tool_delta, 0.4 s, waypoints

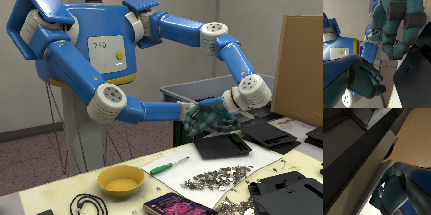R 219 361 819, 15 -2 -99, 98 -14 15, 0, tips 17 37 106, 19 53 108, 7 44 66. L 95 357 809, -64 74 -22, 45 12 -89, 10, tips 15 -34 124, 21 -60 125, 4 -59 125. Base. Camera 1155, 0 33 94, 100 0 0

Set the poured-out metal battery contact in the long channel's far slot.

R500500500t501502499i501498499m500500500 L508502508500500500499t500500500m500500500 B500500500
